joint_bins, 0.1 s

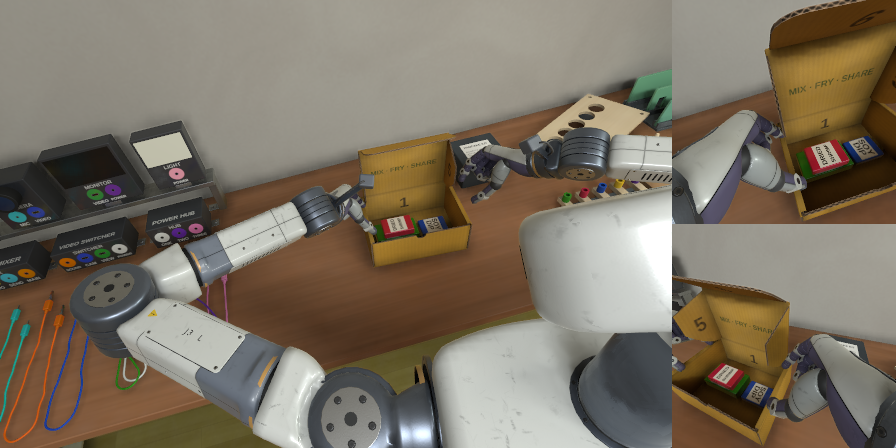R joints 94 46 -98 111 64 -33 78, 563 -26 138, -4 60 -80, 97 22 12, 30, tips 15 16 125, 15 77 126, 6 44 74, -10 41 66, -21 39 60. L joints 101 67 -109 122 54 -45 92, 544 201 97, 12 -46 -88, -98 -19 -3, 43, tips 19 -10 127, 16 -92 128, 6 -45 63, -10 -43 56, -22 -42 51. Torso joints 589. Base. Camera -57 184 736, 68 10 -73, -1 -99 -14

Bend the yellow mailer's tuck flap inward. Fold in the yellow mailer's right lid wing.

138 121 130 117 145 112 118 76 128 128 128 128 128 128 128 128 128 128 128 128 128 128 128 128 128 128 128 128 128 128 75 128 128 128 128 128 128 128 128 128 128 128 128 128 128 128 128 128 128 128
